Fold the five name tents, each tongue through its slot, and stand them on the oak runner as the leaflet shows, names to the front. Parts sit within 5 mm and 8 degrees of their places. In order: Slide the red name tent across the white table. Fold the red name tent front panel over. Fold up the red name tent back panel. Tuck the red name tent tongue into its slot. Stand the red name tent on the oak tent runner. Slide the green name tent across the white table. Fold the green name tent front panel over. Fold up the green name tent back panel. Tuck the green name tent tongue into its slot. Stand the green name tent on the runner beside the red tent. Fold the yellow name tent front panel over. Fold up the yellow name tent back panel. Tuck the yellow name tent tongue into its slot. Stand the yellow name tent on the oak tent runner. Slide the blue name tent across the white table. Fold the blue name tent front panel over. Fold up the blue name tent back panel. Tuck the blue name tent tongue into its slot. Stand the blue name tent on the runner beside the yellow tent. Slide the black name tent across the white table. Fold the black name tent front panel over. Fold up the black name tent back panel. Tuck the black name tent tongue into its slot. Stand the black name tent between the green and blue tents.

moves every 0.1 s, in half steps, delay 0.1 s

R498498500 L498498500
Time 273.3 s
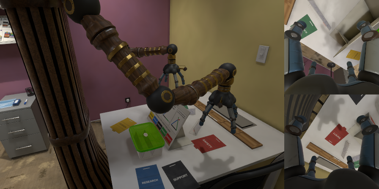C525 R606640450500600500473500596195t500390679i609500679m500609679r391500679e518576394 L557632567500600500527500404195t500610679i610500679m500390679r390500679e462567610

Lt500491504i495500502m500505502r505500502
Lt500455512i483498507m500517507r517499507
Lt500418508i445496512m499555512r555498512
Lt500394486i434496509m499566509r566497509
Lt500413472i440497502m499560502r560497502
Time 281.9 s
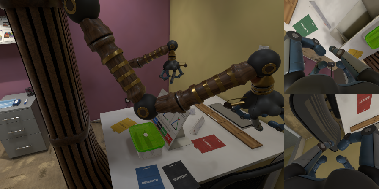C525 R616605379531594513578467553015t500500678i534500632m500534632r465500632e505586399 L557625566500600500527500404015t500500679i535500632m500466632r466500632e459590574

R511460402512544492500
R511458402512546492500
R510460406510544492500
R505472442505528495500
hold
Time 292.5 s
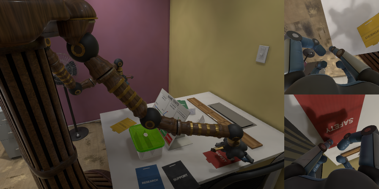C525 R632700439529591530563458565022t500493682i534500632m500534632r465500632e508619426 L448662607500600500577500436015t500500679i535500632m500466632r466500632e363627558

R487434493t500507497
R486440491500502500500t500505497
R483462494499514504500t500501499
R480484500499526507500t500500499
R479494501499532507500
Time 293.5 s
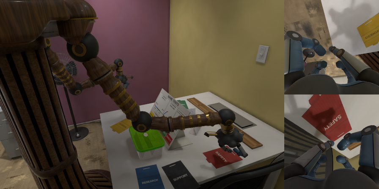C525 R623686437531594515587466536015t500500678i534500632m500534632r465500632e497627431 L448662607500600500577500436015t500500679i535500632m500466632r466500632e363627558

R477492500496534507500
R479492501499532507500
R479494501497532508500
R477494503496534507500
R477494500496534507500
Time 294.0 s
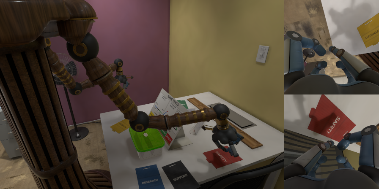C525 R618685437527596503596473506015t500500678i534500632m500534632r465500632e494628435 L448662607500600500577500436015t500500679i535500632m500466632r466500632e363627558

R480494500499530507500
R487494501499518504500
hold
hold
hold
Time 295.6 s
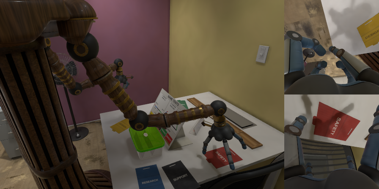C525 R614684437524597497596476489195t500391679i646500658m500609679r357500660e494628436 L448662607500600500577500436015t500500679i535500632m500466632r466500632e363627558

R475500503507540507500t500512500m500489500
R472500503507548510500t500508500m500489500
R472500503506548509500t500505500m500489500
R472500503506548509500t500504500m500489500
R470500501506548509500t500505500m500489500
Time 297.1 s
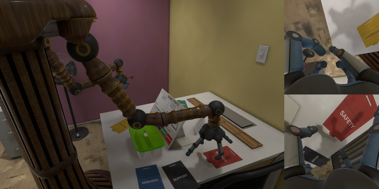C525 R595686439500600500530500405105t500431679i646500657m500556679r354500657e491629441 L448662607500600500577500436015t500500679i535500632m500466632r466500632e363627558

Rt500512500m500488494
Rt500512500m500488490
Rt500513500m500489488
Rt500513494m500495493
Rt500513489m500496494
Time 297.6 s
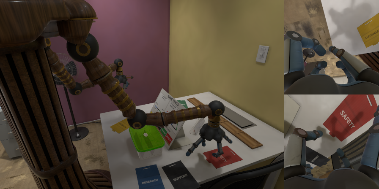C525 R595686439500600500531500405065t500452679i646500657m500536667r354500657e492629441 L448662607500600500577500436015t500500679i535500632m500466632r466500632e363627558

Rt500511487m500497497
Rt500508494i499500500m500497498r500500501
Rt500504501i496500503m500491495r504500503
Rt500499500i501500500m500500499r500500501
Rt500501496
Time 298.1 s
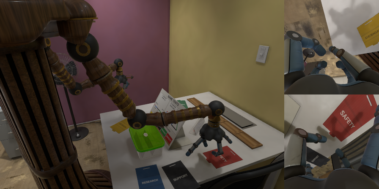C525 R595686439500600500531500405043t500466668i644500659m500529661r356500659e492629441 L448662607500600500577500436015t500500679i535500632m500466632r466500632e363627558

Rt500501497i501500500m500499500r499500500
Rt500504498i494500505m500492496r506500505
Rt500500498i501500500m500501501r500499500
Ri502500498r498500498
Rt500499499
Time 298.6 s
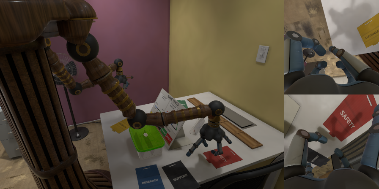C525 R595686439500600500531500405041t500468663i644500659m500529661r357500660e492629441 L448662607500600500577500436015t500500679i535500632m500466632r466500632e363627558

hold
hold
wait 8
R499508499
R499544499
R499580499
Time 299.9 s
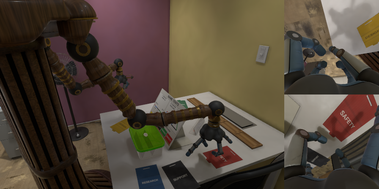C525 R596689439500600500531500405045t500467663i646500657m500532663r354500657e491629441 L448662607500600500577500436015t500500679i535500632m500466632r466500632e363627558

R499588499
R499576499
R499554499
R497532500
R497512500m500501501
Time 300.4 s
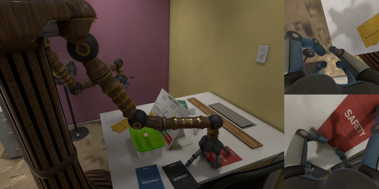C525 R596708439500600500530500405043t500468662i646500657m500531662r354500657e492628440 L448662607500600500577500436015t500500679i535500632m500466632r466500632e363627558

R494512500500500500500t500499502
Rt500498502
hold
Rt500500501i497500502m500498500r503500503
Rt500503499i493500506m500494498r507500506
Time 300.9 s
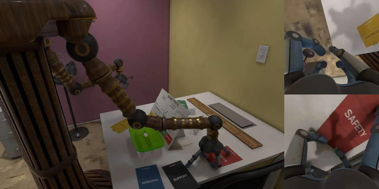C525 R596708439500600500530500405043t500468661i646500658m500532661r354500657e492629440 L448662607500600500577500436015t500500679i535500632m500466632r466500632e363627558

Rt500504499i492500506m500492497r508500506
Rt500504499i492500506r508500506
Rt500503500m500495499
Rt500503500r508500506
Rm500496499
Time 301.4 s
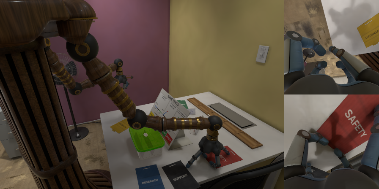C525 R596709439500600500530500405030t500474659i642500660m500524659r358500660e492629440 L448662607500600500577500436015t500500679i535500632m500466632r466500632e363627558

Rt500503500m500496499
Rm500495498
R496508499t500503500i492500506r508500506
R496506499t500504499
R496498499
R496488499m500494497r508500506
R497476500t500504498i492500506m500493496r508500506
R497468500i492500505r508500505
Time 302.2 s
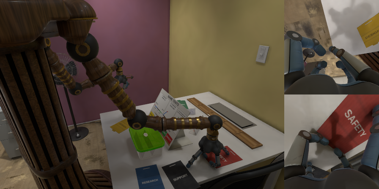C525 R596707439500600500530500405030t500475661i637500664m500524660r364500666e491629440 L448662607500600500577500436015t500500679i535500632m500466632r466500632e363627558

R497462500t500505498i492500505r508500505
R497462500i492500505r508500505
R497476500i493500504r508500505
Ri493500504m500492497r509500505
Ri494500504r509500504
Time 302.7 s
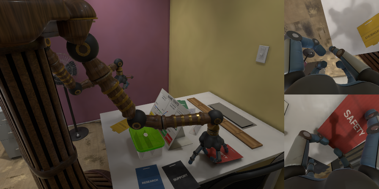C525 R595699439500600500531500405030t500475662i625500671m500524660r377500673e491629441 L448662607500600500577500436015t500500679i535500632m500466632r466500632e363627558

hold
Rt500506496i494500503m500491495
Rt500507496i494500503r501500501
hold
hold
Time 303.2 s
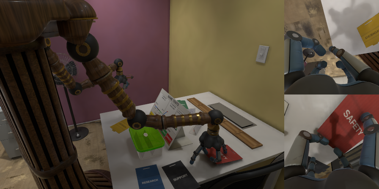C525 R595700439500600500530500405029t500475662i617500676m500524662r384500677e491629441 L448662607500600500577500436015t500500679i535500632m500466632r466500632e363627558

hold
R500472500
R499446501
R497438500
R496438499
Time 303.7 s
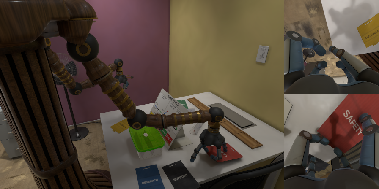C525 R596692439500600500531500405029t500475662i616500677m500524662r384500677e491629441 L448662607500600500577500436015t500500679i535500632m500466632r466500632e363627558

R499424499
R500416500
R499444501
R497482500
hold
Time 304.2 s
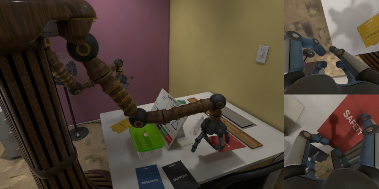C525 R596676439500600500531500405029t500475662i615500677m500524662r384500677e494628442 L448662607500600500577500436015t500500679i535500632m500466632r466500632e363627558

hold
hold
B500506496
B501516488
B503528479
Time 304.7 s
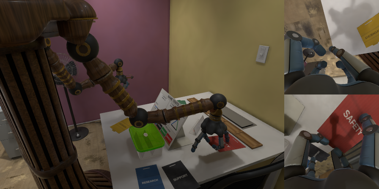C525 R595677438499600500530500404029t500475662i616500677m500524662r384500677e491627442 L448662607500600500576500435015t500500679i535500632m500466632r466500632e362627560

B505539471
B506547465
B506554460
R498498499 B507559456
B508562452
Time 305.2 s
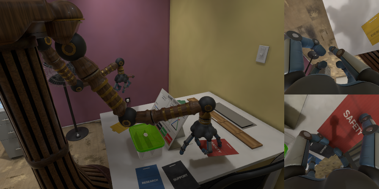C525 R574676429500600500517500401029t500475662i615500677m500524662r384500677e471627448 L451662617500600500567500426015t500500679i535500632m500466632r466500632e360627582

B508563451
B508563453
B508559455
B507554459
B505547464
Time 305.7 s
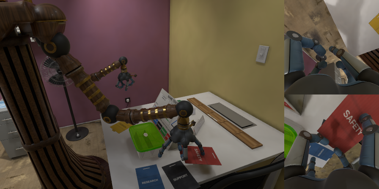C525 R544676421500600500499500400029t500475662i615500677m500524662r384500677e447627458 L457662628500600500553500415015t500500679i535500632m500466632r466500632e362627610

Rm500490493 B504538471
B503528479
B502517487
B500507494
B498507494
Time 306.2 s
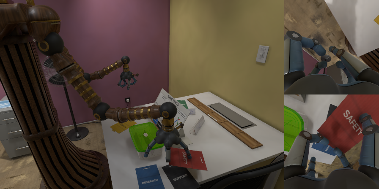C525 R530675420500600500490500400029t500475662i615500677m500524662r384500677e438627463 L461662633500600500545500411015t500500679i535500632m500466632r466500632e364627621

B494516487
B491527478
B488537471
B486546465
B484553459
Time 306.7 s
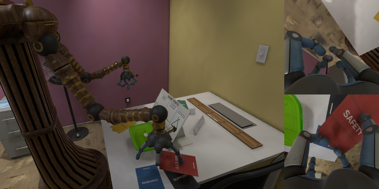C525 R512676415500600500483500402029t500475662i615500677m500524662r384500677e421628467 L460662633500600500538500408015t500500679i535500632m500466632r466500632e361627631

B483557454
B483560451
B483561450
B482560451
B483557454
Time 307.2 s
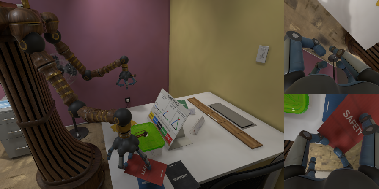C525 R469676411500600500465500406029t500475662i615500677m500524662r384500677e388627478 L457662635500600500521500402015t500500679i535500632m500466632r466500632e360627651

B484553458
B486546463
B489537470
B492527478
B494517486
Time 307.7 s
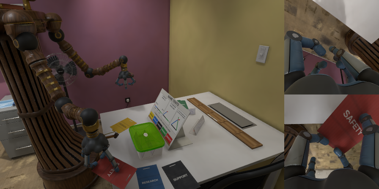C525 R435675414500600500452500412029t500475662i615500677m500524662r384500677e367627490 L455662637500600500507500400015t500500679i535500632m500466632r466500632e361627665

B497508493
B501507494
B505516487
B508528476
B511539467
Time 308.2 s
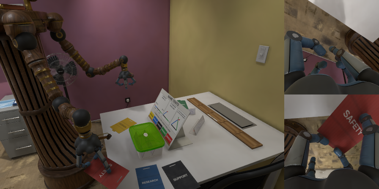C525 R427677414500600501448501415029t500475662i615500677m500524662r384500677e363627496 L458662636500600501502501400015t500500679i535500632m500466632r466500632e367627670

B513548461
B515555456
B517558451
B518560449
B518559450
